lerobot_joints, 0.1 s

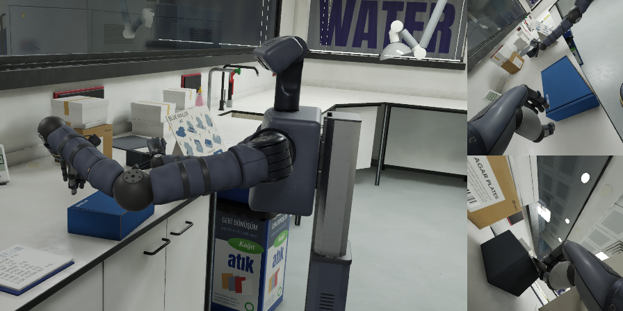R joints 43 36 -21 43 -63 -58 83, 646 -699 82, 12 -89 -44, 43 -35 83, 0, tips 15 41 123, 20 55 125, 4 52 125, -12 48 121, -27 50 110. L joints 75 33 -57 70 102 -82 -51, 612 133 164, 1 -9 -100, -10 99 -9, 29, tips 15 -25 124, 21 -69 125, 4 -69 125, -12 -70 122, -27 -72 109. Torso joints 721. Base. Camera -36 1468 622, 15 -96 -23, -98 -17 6
{"right_j1.pos": 42.8, "right_j2.pos": 35.8, "right_j3.pos": -21.5, "right_j4.pos": 43.3, "right_j5.pos": -63.4, "right_j6.pos": -57.7, "right_j7.pos": 82.6, "right_grip.pos": 0, "right_thumb_x.pos": 15.5, "right_thumb_y.pos": 41.0, "right_thumb_z.pos": 123.4, "right_index_x.pos": 20.5, "right_index_y.pos": 54.8, "right_index_z.pos": 125.0, "right_middle_x.pos": 4.1, "right_middle_y.pos": 51.6, "right_middle_z.pos": 125.4, "right_ring_x.pos": -12.4, "right_ring_y.pos": 48.0, "right_ring_z.pos": 121.4, "right_little_x.pos": -27.5, "right_little_y.pos": 50.4, "right_little_z.pos": 109.5, "left_j1.pos": 75.2, "left_j2.pos": 32.5, "left_j3.pos": -56.9, "left_j4.pos": 69.9, "left_j5.pos": 102.0, "left_j6.pos": -82.2, "left_j7.pos": -51.0, "left_grip.pos": 31, "left_thumb_x.pos": 14.7, "left_thumb_y.pos": -24.7, "left_thumb_z.pos": 124.2, "left_index_x.pos": 20.6, "left_index_y.pos": -68.9, "left_index_z.pos": 125.3, "left_middle_x.pos": 4.3, "left_middle_y.pos": -69.5, "left_middle_z.pos": 125.4, "left_ring_x.pos": -12.1, "left_ring_y.pos": -69.8, "left_ring_z.pos": 121.7, "left_little_x.pos": -27.1, "left_little_y.pos": -71.6, "left_little_z.pos": 109.2, "t1.pos": 720.6, "forward.pos": 0.0, "left.pos": 0.0, "turn_left.pos": 0.0}

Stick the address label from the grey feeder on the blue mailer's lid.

{"right_j1.pos": 42.8, "right_j2.pos": 35.8, "right_j3.pos": -21.5, "right_j4.pos": 43.2, "right_j5.pos": -63.4, "right_j6.pos": -57.7, "right_j7.pos": 82.6, "right_grip.pos": 0, "right_thumb_x.pos": 16.5, "right_thumb_y.pos": 53.5, "right_thumb_z.pos": 118.5, "right_index_x.pos": 20.2, "right_index_y.pos": 47.4, "right_index_z.pos": 122.4, "right_middle_x.pos": 4.2, "right_middle_y.pos": 45.4, "right_middle_z.pos": 122.3, "right_ring_x.pos": -12.4, "right_ring_y.pos": 47.9, "right_ring_z.pos": 121.4, "right_little_x.pos": -27.5, "right_little_y.pos": 50.3, "right_little_z.pos": 109.5, "left_j1.pos": 75.3, "left_j2.pos": 32.5, "left_j3.pos": -56.9, "left_j4.pos": 69.9, "left_j5.pos": 102.0, "left_j6.pos": -82.2, "left_j7.pos": -51.0, "left_grip.pos": 31, "left_thumb_x.pos": 14.9, "left_thumb_y.pos": -24.6, "left_thumb_z.pos": 124.4, "left_index_x.pos": 20.5, "left_index_y.pos": -69.1, "left_index_z.pos": 125.4, "left_middle_x.pos": 4.3, "left_middle_y.pos": -69.4, "left_middle_z.pos": 125.4, "left_ring_x.pos": -12.2, "left_ring_y.pos": -69.8, "left_ring_z.pos": 121.7, "left_little_x.pos": -27.2, "left_little_y.pos": -71.5, "left_little_z.pos": 109.2, "t1.pos": 720.5, "forward.pos": 0.0, "left.pos": 0.0, "turn_left.pos": 0.0}
